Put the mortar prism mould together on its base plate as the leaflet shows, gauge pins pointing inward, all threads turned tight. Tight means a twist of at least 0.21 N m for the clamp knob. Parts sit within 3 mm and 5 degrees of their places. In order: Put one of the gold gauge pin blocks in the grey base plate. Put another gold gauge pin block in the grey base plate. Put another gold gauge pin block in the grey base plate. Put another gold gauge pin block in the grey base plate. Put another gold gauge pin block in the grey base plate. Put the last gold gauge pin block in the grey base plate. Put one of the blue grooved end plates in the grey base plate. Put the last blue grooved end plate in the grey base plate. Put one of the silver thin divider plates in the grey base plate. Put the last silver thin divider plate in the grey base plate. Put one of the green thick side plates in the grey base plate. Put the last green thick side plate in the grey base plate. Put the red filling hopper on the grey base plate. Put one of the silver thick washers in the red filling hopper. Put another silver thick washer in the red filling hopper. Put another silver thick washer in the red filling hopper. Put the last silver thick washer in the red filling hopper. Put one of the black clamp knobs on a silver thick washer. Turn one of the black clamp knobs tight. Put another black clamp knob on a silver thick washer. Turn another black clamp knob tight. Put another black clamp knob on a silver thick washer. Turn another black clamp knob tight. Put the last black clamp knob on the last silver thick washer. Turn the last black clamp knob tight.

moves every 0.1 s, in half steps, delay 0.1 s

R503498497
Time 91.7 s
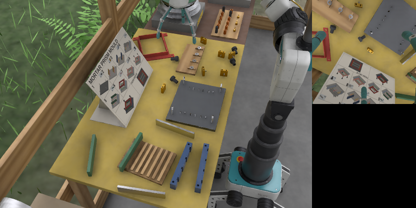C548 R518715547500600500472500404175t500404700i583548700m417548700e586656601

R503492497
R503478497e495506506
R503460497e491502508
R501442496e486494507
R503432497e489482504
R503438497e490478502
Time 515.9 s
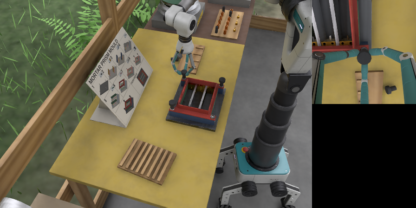C548 R525768538500600501444500583025t500482698i516509699m484511699e568684614

R504498498500656500500
R504496498500656500500
R505496497502656501500t500526490e505506504
R505496497502656501500
R505498497500656500500
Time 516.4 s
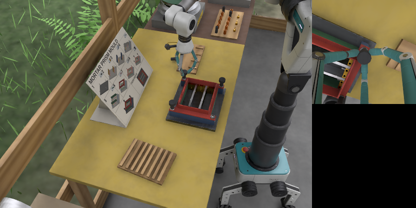C548 R525768538501600500550500586024t500482698i516509699m484511699e568686615

R505498497499656502500
R505498497499656502500i461482481m535475481
R504496495500656500500e505506504
R504496495500656500500
R502496494500656500500
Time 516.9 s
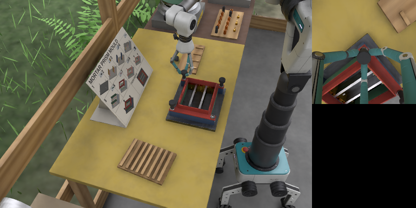C548 R525768538500600500600500493024t500481698i516508699m484510699e569689615

R502498494500656500500
R502498494500656500500
R502496494502656501500
R502496494502656501500i462483482
R501496496502648501500e506510505
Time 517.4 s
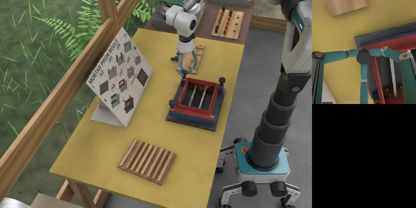C548 R525768538500600500537500407024t500481698i516509699m483510699e570691615

R501496496499606502500
R501496496499558502500
Rt500520493i471488488m528482487
R503496497500508500500t500522493i470487487m530481486
Rt500525491i466485485m533479484
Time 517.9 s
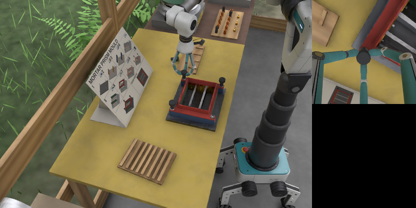C548 R525768538499600500470500405025t500481698i515509699m483509699e570693615

Rt500528489i463483482m537477481
hold
Rt500514496i481491493m519488493
Rt500499500i500500501m500500501
Rt500499500i501500500m499500500
Rt500499500i501501500m499501500
Rt500499500i501501499m499501499
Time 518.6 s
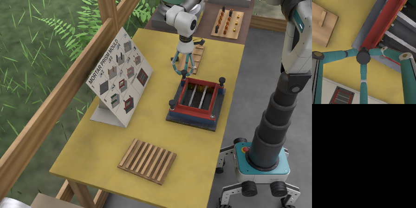C548 R526768538499600500469500405029t500479699i517509699m481510700e570692615

R501498498t500498500i502502500m498501500
Rt500495500i505503500m496503500
Rm497502500
Rt500498501m498502500
Ri502501501
R501498498500472500500
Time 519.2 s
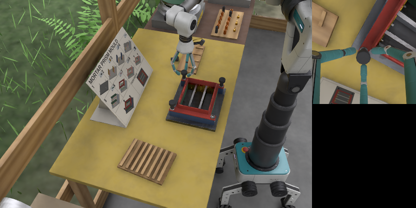C548 R525768538500600500469500405040t500473699i522513699m477513700e570692615

R503498497500426500500i501500500
R503498497500382500500t500499500
R501498498502358501500
R501498498502348501500e501482506
R501498498500344500500
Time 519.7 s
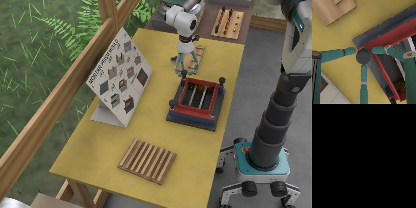C548 R525768538500600500533500405041t500473700i523513699m477513700e570692615

R503498497500344500500
R503498497500344500500
R501498498500344500500
R501496498500344500500
R501498498500344500500e499486502
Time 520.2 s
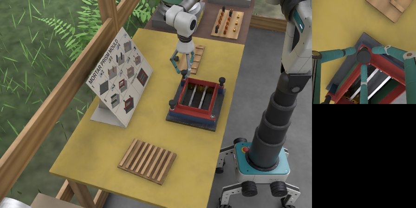C548 R525768538500600499599500488041t500473700i523513699m477513700e569689615

R503498497500344500500
R503498497500344500500
R503496497500344500500
R501498498500344500500
R501498498500344500500e500488503
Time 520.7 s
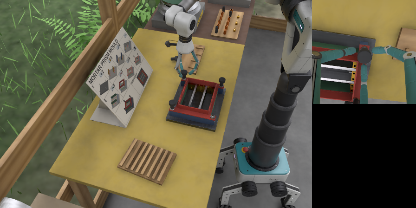C548 R526768538501600500554500584041t500473700i523513699m477513700e568687615

R501498498500344500500
R503496497500344500500
R503498497500344500500
R503498497500344500500
R501498498500344500500e502488504
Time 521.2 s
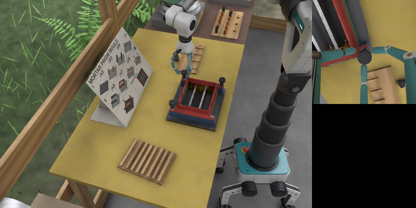C548 R525768538500600500448500586041t500473700i523513699m477513700e568684614

R501498498500344500500
R503496497500344500500
R504498498500344500500
R504498498500344500500
R501498498501344498500
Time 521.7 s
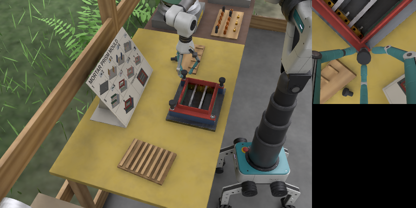C548 R525768538500600500400500491041t500473700i523513699m477513700e568683614

R501496498501372498500t500505500i496498500m505497500e502490504
R501496498500418500500
Rt500505500i496498500m505497500
Rt500505500i496498500m505497500
R503500497t500505500i496498500m501500500
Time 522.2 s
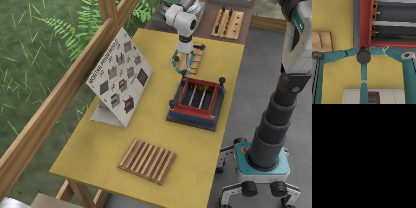C548 R525768538500600500429500430031t500478700i519511699m481511700e568681615

Rt500501500i496498500
Rt500506498i493496498m509495497
Rt500518494i480488492m524486491
Rt500523491i474485488m530483487
R503498497m528483488
R503498497500528500500
R503498497500574500500t500521493
R503498497500618500500
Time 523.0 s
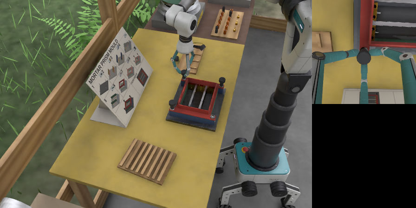C548 R525768538500600500427500432025t500481699i516509699m483510699e568681615

R503498497500642500500
R503498497500652500500e503504503
R503498497500654500500m527482488
R503498497500656500500
R503498497500656500500
